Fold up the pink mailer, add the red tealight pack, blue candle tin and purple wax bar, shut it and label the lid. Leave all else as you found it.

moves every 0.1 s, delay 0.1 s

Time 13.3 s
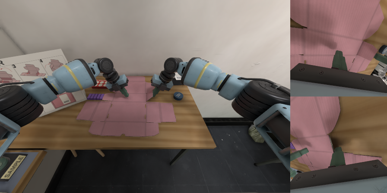C546 R511608358460592500592540500000e581554298 L473610357539592500592461500000e408555293 E499546

R494514499 L505510501500500501500
R497508499 L501506501
R498503499
hold
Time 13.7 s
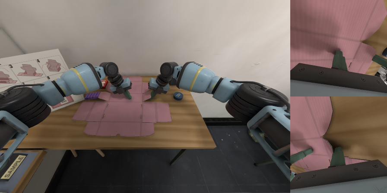C546 R509612358461592501592539500000e578556298 L475615357537593500593463501000e411557294 E499546

R499499500 L499498500
R500488500499500499500 L499488500
R501475499500500498500 L499475499500500501500e497482502
R504464495500500497500e506476501 L496465495500500503500e493476500
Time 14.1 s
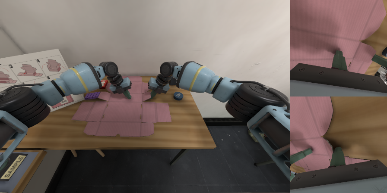C546 R508610358462592500592538500000e578555298 L475613357537593500593463501000e411556294 E499546

R509462488500500495500 L491462488500500505500
R519475473500500493500 L481476473500500507500
R528494458500500491500 L472494458500500509500
R533502451500500490500e543490485 L469503450500500510500
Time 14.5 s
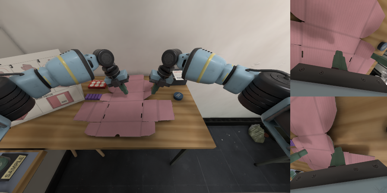C546 R513597352469595501595531500000e585546298 L471599351530595500595470501000e404547292 E499546

R534504449499499490500e539490484 L468504448499500510500
R533507449499499490500e535493483 L468507449499500510500e465493477
R531510452499500490500e530496484 L470510451499500510500e471494478
R528514456499500491500e525499485 L473515455499500509500
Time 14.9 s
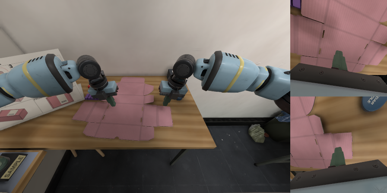C546 R527598330483599501599517501000e602542291 L457600328516599500599484501000e387544283 E499546

R524520460499500492500e519503488 L477520460499500508500
R520524466499500493500 L481524466499500508500
R516525473500500494500 L484525473499501507500
R509523484500500496500 L491523484
